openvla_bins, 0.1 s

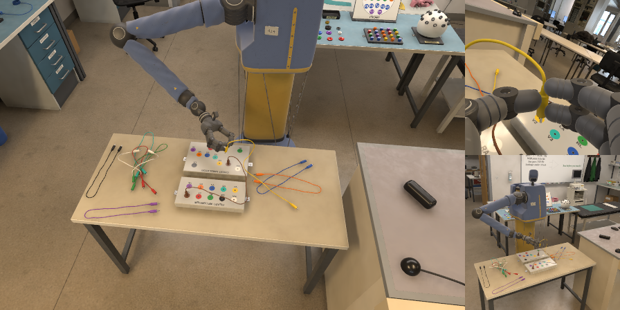R -26 -37 1407, 55 73 -41, -77 26 -58, 2, tips 0 -13 159, 15 11 161, -15 13 162. Base. Camera 1249, 0 -64 -77

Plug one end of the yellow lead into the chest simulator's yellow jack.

120 133 146 134 138 122 0 128 128 128 128 128 128 128 128 128 128 128 128
